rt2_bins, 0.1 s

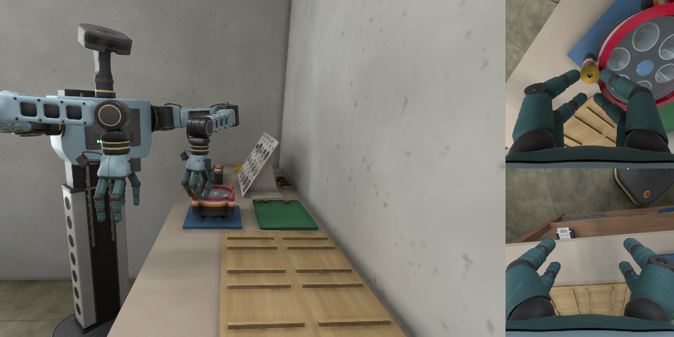R 501 -164 162, 2 1 -100, -66 75 -1, 87, tips 19 -52 131, 19 52 131, -19 52 131, -19 -52 131. L 443 125 123, 0 0 -100, -3 100 0, 23, tips 19 20 132, 19 -20 131, -19 -11 131, -19 13 131. Base. Camera 1146 -446 422, -62 75 -23, 76 65 5

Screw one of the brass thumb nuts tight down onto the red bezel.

0 128 128 128 128 128 128 55 128 128 128 128 128 128 128 128 128 128 128 128 128 128 128 128 128 128 204 128 128 128 128 128 128 128 129 128 128 127 128 128 128 128
